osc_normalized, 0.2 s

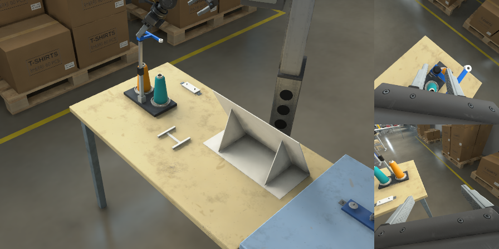R 462 -277 251, 69 58 -42, 67 -73 10, 110. L 524 305 378, 60 6 -80, 2 -100 -6, 40. Camera -158 1782 1211, 23 -73 -64, -95 -31 1

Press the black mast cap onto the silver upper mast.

[0.000, 0.000, 0.000, 0.000, 0.000, 0.000, -1.00, -0.021, -0.007, 0.110, 0.000, 0.000, 0.000, -0.26]
